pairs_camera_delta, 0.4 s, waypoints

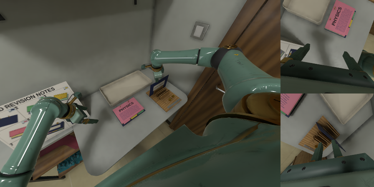R 120 -111 702, 13 42 90, -13 -89 43, 30. L -292 123 544, 27 32 91, 75 52 -41, 110. Base. Head -31 50. Camera 682, 0 -64 -77

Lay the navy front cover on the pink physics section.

R: position x=+21 y=-27 z=+16 rotation rx=-5.4 ry=-2.1 rz=-26.5 | L: position x=+0 y=+0 z=+0
